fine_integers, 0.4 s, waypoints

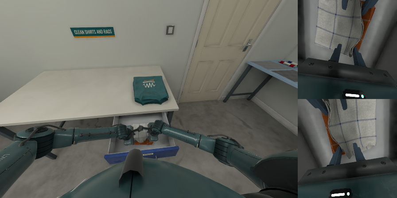R 454 -51 705, 28 22 -94, 96 -1 28, 36. L 448 57 704, 27 -22 -94, -96 0 -28, 36. Base. Head -7 43. Camera 111 -10 1381, 73 -9 -68, -12 -99 0
45373,-5138,70471,21297,21741,5498,3565,44776,5707,70438,-21151,21925,-5409,3567,0,0,0,-1202,7495

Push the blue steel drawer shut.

43947,-5102,70789,22362,22449,4092,5641,43346,5714,70681,-22185,22642,-3991,5643,-1,14,0,-1209,7493
